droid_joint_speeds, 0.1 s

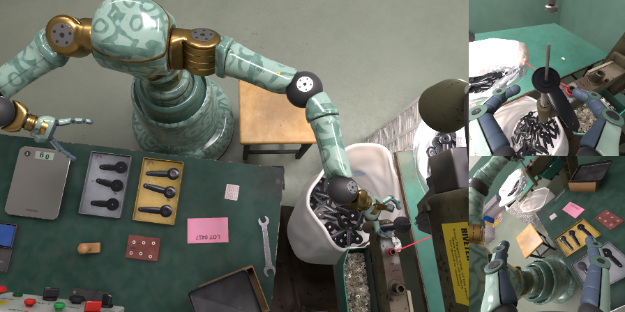R joints 77 53 -27 126 115 -77 112, 342 -74 362, 11 83 -55, 82 -39 -42, 83, tips 0 -50 96, 0 49 97. L joints 131 76 -125 60 -143 56 -15, 431 682 285, 28 87 -41, 95 -31 -1, 54, tips 0 33 88, 0 -33 89. Torso joints 188. Camera 522 299 1200, -22 -2 -98, -12 99 1

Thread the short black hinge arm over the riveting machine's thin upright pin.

[0.00, 0.00, 0.00, 0.00, 0.00, 0.00, 0.00, 0.00, 0.000, 0.000, 0.000, 0.000, 0.000, 0.000, 0.36, 0.48, 0.21, 1.24, -0.39, 0.94, 0.03, 0.34, 0.000, 0.000, 0.000, 0.000, 0.000, 0.000, 0.000]
